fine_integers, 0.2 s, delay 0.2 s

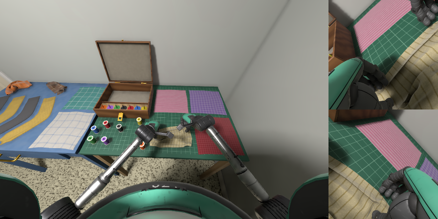R 443 -126 28, -1 3 -100, 97 24 0, 36, tips 15 22 124, 21 72 126, 4 72 125, -12 73 121, -28 75 110. L 403 47 15, 0 -2 -100, -99 11 0, 25, tips 15 -27 124, 21 -66 125, 4 -67 125, -13 -67 122, -27 -69 110. Base. Head 0 48. Camera 91 0 612, 65 0 -76, 0 -100 0
44251,-12610,2789,-19222,-24580,-276,3554,1477,2163,12406,2087,7213,12552,388,7220,12535,-1245,7263,12146,-2776,7490,10961,40288,4722,1465,20857,-23267,199,2457,1535,-2700,12405,2102,-6616,12485,427,-6699,12494,-1273,-6728,12153,-2747,-6900,10959,0,0,0,-4,8395

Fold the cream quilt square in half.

43884,-12612,2771,-19182,-24525,-191,3577,1490,2197,12455,2084,7230,12550,392,7159,12546,-1242,7198,12143,-2769,7474,10957,40237,4778,1243,20844,-23265,149,2503,1460,-2651,12506,2101,-6678,12487,327,-6702,12594,-1272,-6783,12154,-2741,-6919,10960,-1,1,0,-8,8394
